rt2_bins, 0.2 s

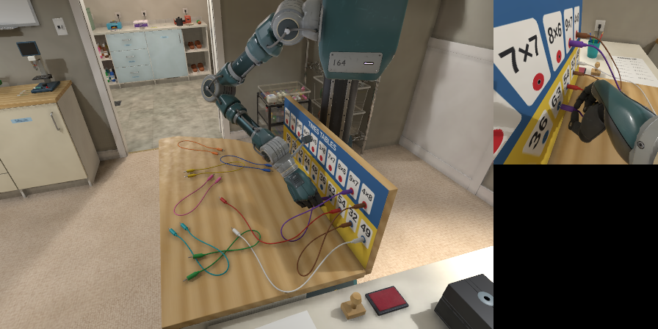R 231 -27 77, -25 51 -82, 89 45 1, 0, tips 17 35 107, 19 55 108, 6 44 66, -10 40 59, -21 40 54. Base. Camera 963 -49 689, -80 -24 -55, -26 96 -4

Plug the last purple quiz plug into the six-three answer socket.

0 127 130 128 128 128 128 255 127 125 129 127 131 130 128 128 127 128 128 127 128 129 127 128 128 128
